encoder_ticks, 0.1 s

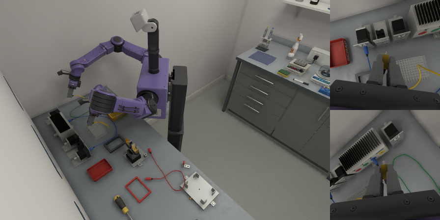R joints 108 19 73 81 80 66 26, 618 15 1053, 37 30 -88, 34 -92 -17, 13. L joints 146 39 39 137 61 87 78, 420 225 1023, 37 35 -86, 39 -90 -20, 13. Torso joints 775. Base. Camera -53 1027 1933, 2 -72 -69, -100 -5 3
3279,2267,2881,2973,2954,2795,2349,13,3707,2492,2488,3601,2741,3037,2941,13,775,0,0,2048

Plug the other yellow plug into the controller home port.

3176,2291,2849,3015,2863,2584,2278,0,3592,2413,2456,3606,2554,3074,3298,0,775,0,0,2048
